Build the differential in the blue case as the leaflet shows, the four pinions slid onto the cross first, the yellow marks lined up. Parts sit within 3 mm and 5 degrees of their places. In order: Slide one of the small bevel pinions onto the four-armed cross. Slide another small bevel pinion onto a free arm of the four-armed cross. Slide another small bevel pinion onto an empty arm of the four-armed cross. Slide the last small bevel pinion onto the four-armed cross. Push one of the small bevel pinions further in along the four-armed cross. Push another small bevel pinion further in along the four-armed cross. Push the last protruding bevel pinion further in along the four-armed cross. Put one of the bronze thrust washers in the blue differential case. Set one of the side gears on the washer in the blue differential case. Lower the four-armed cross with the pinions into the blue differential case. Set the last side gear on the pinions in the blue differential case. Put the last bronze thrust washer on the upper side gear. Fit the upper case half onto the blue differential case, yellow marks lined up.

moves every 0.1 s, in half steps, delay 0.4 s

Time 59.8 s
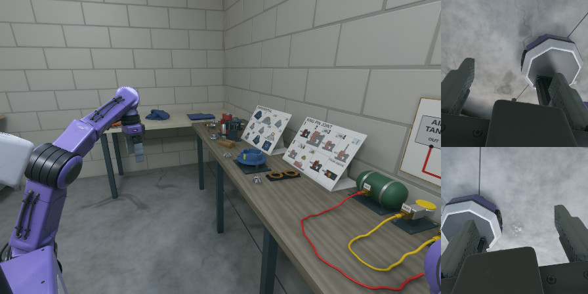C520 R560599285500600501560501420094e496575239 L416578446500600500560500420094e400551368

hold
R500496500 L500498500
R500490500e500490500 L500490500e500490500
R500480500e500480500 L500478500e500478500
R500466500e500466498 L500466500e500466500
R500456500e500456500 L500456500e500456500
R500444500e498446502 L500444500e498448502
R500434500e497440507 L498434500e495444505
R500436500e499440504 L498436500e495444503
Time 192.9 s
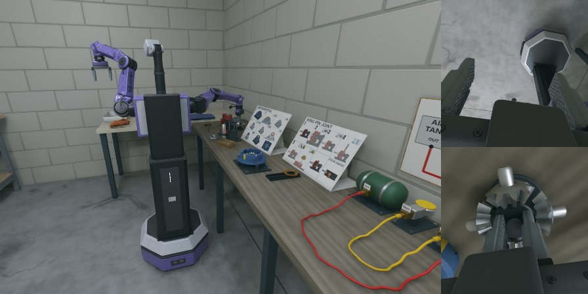C520 R543621757500600500467500406021e486548699 L286518671500600500596500526094e352491627

R500486500
R500484500
R500482500
R500480498
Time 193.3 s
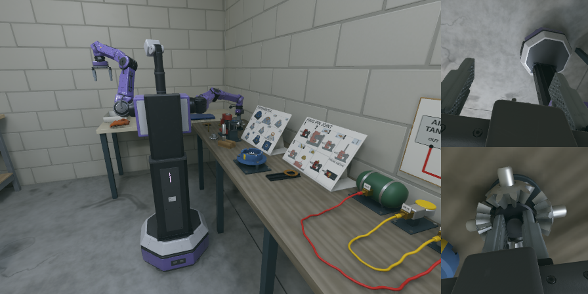C520 R543621757500600500467500406021e486548699 L286518672500600500596500526094e352491627

R498478498
R497472497
R497460495
R497440488
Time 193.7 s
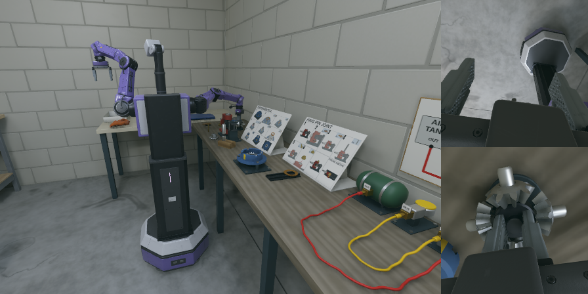C520 R543620758499600500467499406021e486548698 L286518672500600500596500526094e352491627

R498410480500498500500e481452496
R498388464500496500500e467434491
R496374448500492498500e458418487
R495368433500490498500
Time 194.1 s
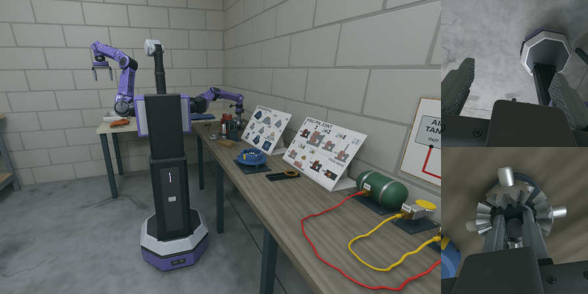C520 R544618757500600500467500406021e485546698 L286518672500600500596500526094e352491627

R495362425500490500500
R495362423500490500500
R496362421500490500500e469418462
R496368421500490500500
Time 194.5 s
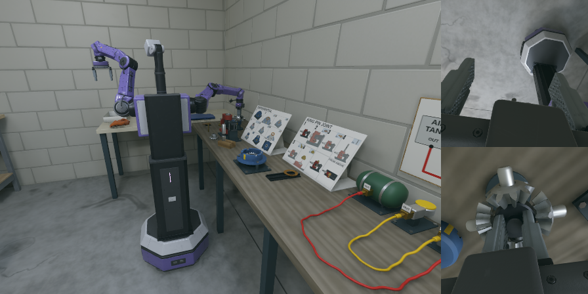C520 R544604753500600500469500405021e481536697 L287518672500600500596500526094e352491627

R496374417500488500500
R496388411500488500500
R496402400500490500500
R495422388500490500500e460450460
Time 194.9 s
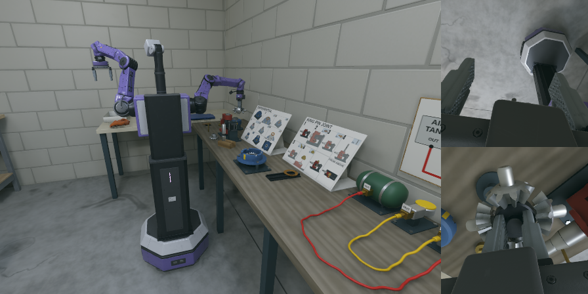C520 R543583741500600500474500403021e475521692 L286518672500600500596500526094e352491627

R495440378500490500500e457458463
R493458368500488500500
R493472360500490500500
R494482354500490500500
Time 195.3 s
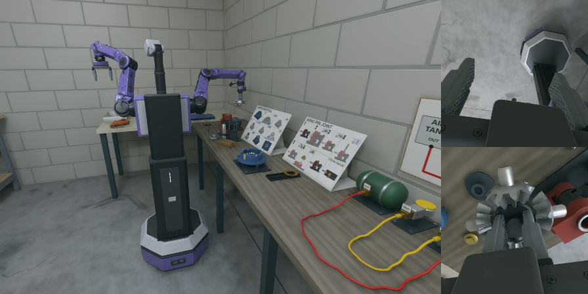C520 R543565728500600500480500402021e471510685 L286518672500600500596500526094e352491627

R493488350500490500500e469474470
R493490350500488500500
R494490354498488500500
R493490368498490500500
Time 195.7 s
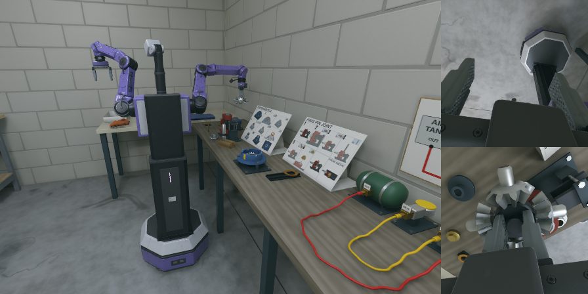C520 R543559707500600500486500401021e464503679 L286518672500600500596500526094e352491627

R494490384498492498500e493486479
R495490413500494498500
R495492440
R495492468500498500500
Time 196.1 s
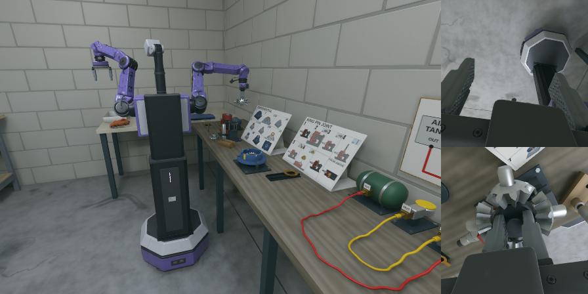C520 R543558683500600501492501400021e459499674 L286518672500600500596500526094e352491627

hold
hold
R497490497
hold
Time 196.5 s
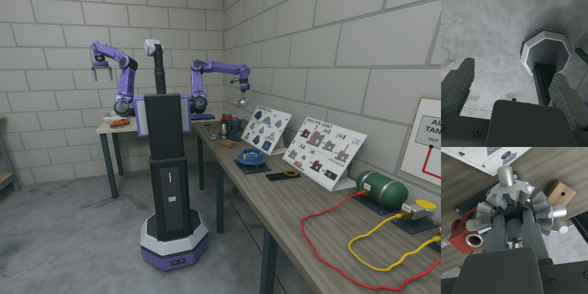C520 R543558667500600500496500400021e459497670 L286518671500600500596500526094e352491627

hold
hold
hold
R495490497
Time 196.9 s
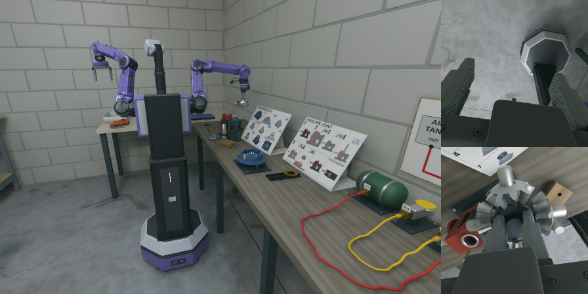C520 R543558666500600500496500400021e459497670 L286518671500600500596500526094e352491627

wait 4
R498490498
R498490500
R496490501 B499500500
R495490503 B498500500
R495490503 B497500500
R495490505 B496500500
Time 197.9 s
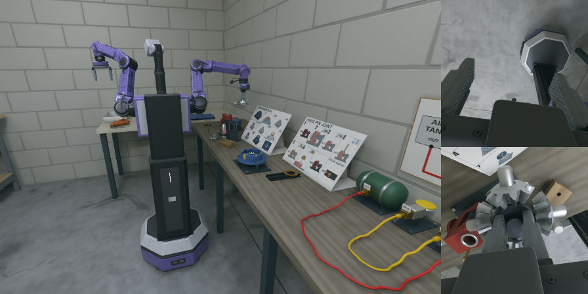C520 R542558665500600500497500400021e458497670 L286518671500600500596500526094e352491627

R495490507 B495500500
R494490510 B495500500
R494490512 B494500500
R493490514 B493500500
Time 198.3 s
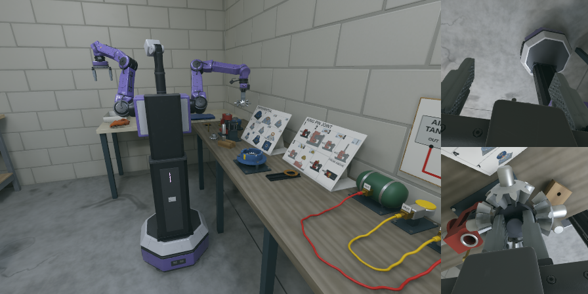C520 R542558665500600500497500400021e458497669 L287518671500600500596500526094e352491627

R493492516 B493500500
R491492516 B492500500
R492492518 B492500500
R492490520 B491500500
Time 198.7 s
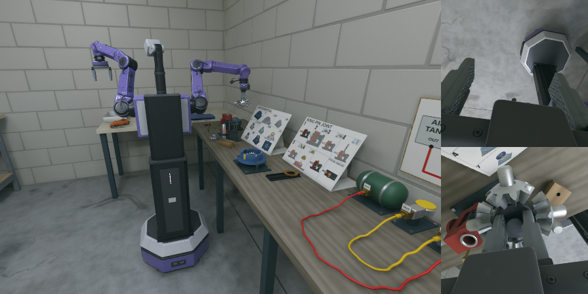C520 R543558665500600500496500400021e458497667 L287518668500600500596500526094e352491624

R492490520 B491500500
R491490523 B490500500
R491490523 B490500500
R491490523e494508510 B489500500
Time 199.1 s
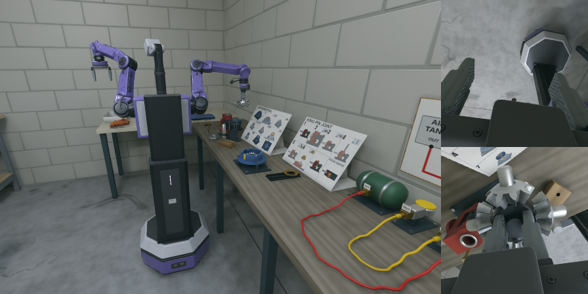C520 R543558665500600500496500400021e458497664 L288518665500600500596500526094e353491621

R491490523e494508510 B489500500
R491492523e494508508 B489500500
R489492525e493504504 B489500500
R489490525e494502501 B489500500
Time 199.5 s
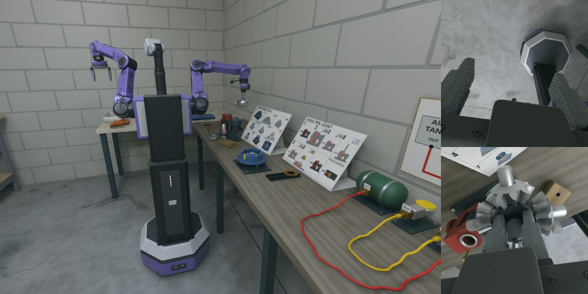C520 R543558665500600500496500400021e458498661 L289518661500600500596500526094e354491617

R489490525e494502501 B489500500
R491490525e494502501 B489500499
R491492525e497502503 B489500499
R491490525e497502503 B489500500
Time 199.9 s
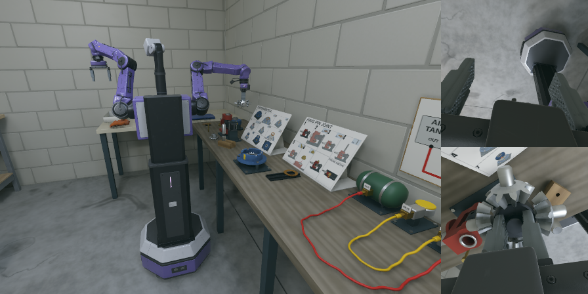C520 R543558664500600500496500400021e459499658 L291518657500600500596500526094e356491613

R491490525e496502501 B489500500
R491490523e496502501 B489500500
R490490521e496500501 B490500500
R490490521e496500501 B491500500
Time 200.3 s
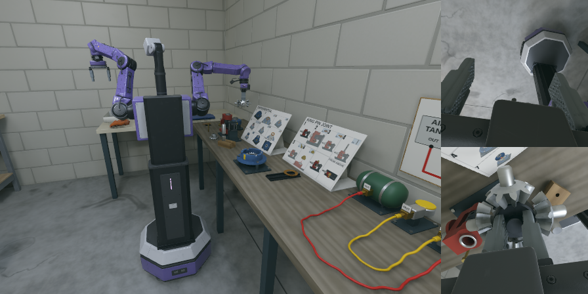C520 R543558664500600500496500400021e459500654 L292518652500600500597500526094e357491608

R490490521e496500501 B491500500
R492492520e498502500 B492500500
R492492518e498502500 B492500500
R493490516e498500500 B493500500
